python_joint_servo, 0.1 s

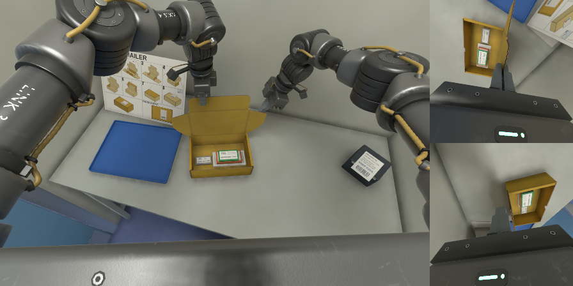R joints 76 18 -94 42 -67 15 23, 647 -203 199, -1 34 -94, -100 -4 0, 0. L joints 94 -10 -122 49 -67 24 65, 619 21 288, 0 0 -100, 100 4 0, 2. Torso joints 945. Base. Camera 118 -3 826, 52 -2 -85, -3 -100 0
right.servo_j([1.318, 0.318, -1.638, 0.740, -1.161, 0.269, 0.400])
right.gripper.move(0.000)
left.servo_j([1.641, -0.177, -2.129, 0.863, -1.165, 0.413, 1.143])
left.gripper.move(0.002)
torso.move(0.945)
base.move(0.000, 0.000, 0.000)

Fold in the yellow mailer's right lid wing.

right.servo_j([1.280, 0.416, -1.568, 0.950, -1.126, 0.143, 0.470])
right.gripper.move(0.003)
left.servo_j([1.625, -0.189, -2.140, 0.837, -1.159, 0.419, 1.138])
left.gripper.move(0.000)
